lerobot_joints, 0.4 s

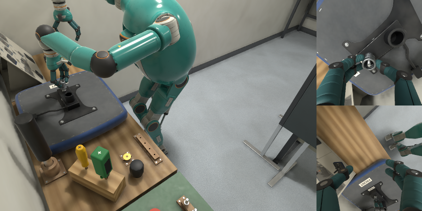R joints 104 73 -64 120 104 -95 -81, 418 -188 990, 0 0 -100, -89 46 0, 75, tips 0 -47 145, 12 46 147, -12 46 146. L joints 98 44 -64 90 -95 95 120, 524 74 902, 1 -1 -100, 60 80 0, 23, tips 0 22 145, 12 -19 146, -12 -19 147. Torso joints 426. Base. Camera 535 989 1523, -37 -63 -68, -88 48 4
{"right_j1.pos": 104.4, "right_j2.pos": 73.5, "right_j3.pos": -63.7, "right_j4.pos": 119.8, "right_j5.pos": 104.0, "right_j6.pos": -95.2, "right_j7.pos": -81.0, "right_grip.pos": 60, "right_thumb_x.pos": 0.0, "right_thumb_y.pos": -46.7, "right_thumb_z.pos": 145.3, "right_index_x.pos": 11.5, "right_index_y.pos": 45.6, "right_index_z.pos": 146.5, "right_middle_x.pos": -11.5, "right_middle_y.pos": 45.6, "right_middle_z.pos": 146.2, "left_j1.pos": 97.8, "left_j2.pos": 43.9, "left_j3.pos": -63.5, "left_j4.pos": 90.4, "left_j5.pos": -94.8, "left_j6.pos": 95.4, "left_j7.pos": 119.6, "left_grip.pos": 18, "left_thumb_x.pos": 0.0, "left_thumb_y.pos": 21.6, "left_thumb_z.pos": 145.1, "left_index_x.pos": 11.5, "left_index_y.pos": -18.7, "left_index_z.pos": 146.3, "left_middle_x.pos": -11.5, "left_middle_y.pos": -18.7, "left_middle_z.pos": 146.8, "t1.pos": 425.9, "forward.pos": 0.0, "left.pos": 0.0, "turn_left.pos": 0.0}

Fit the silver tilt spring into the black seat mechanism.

{"right_j1.pos": 104.4, "right_j2.pos": 73.5, "right_j3.pos": -63.7, "right_j4.pos": 119.8, "right_j5.pos": 104.0, "right_j6.pos": -95.2, "right_j7.pos": -81.0, "right_grip.pos": 60, "right_thumb_x.pos": 0.0, "right_thumb_y.pos": -47.3, "right_thumb_z.pos": 145.6, "right_index_x.pos": 11.5, "right_index_y.pos": 45.9, "right_index_z.pos": 146.6, "right_middle_x.pos": -11.5, "right_middle_y.pos": 46.1, "right_middle_z.pos": 146.2, "left_j1.pos": 96.5, "left_j2.pos": 43.6, "left_j3.pos": -64.3, "left_j4.pos": 90.4, "left_j5.pos": -96.1, "left_j6.pos": 94.0, "left_j7.pos": 119.4, "left_grip.pos": 7, "left_thumb_x.pos": 0.0, "left_thumb_y.pos": 9.5, "left_thumb_z.pos": 141.0, "left_index_x.pos": 11.5, "left_index_y.pos": -9.1, "left_index_z.pos": 143.3, "left_middle_x.pos": -11.5, "left_middle_y.pos": -8.1, "left_middle_z.pos": 143.5, "t1.pos": 426.0, "forward.pos": 0.0, "left.pos": 0.0, "turn_left.pos": 0.0}
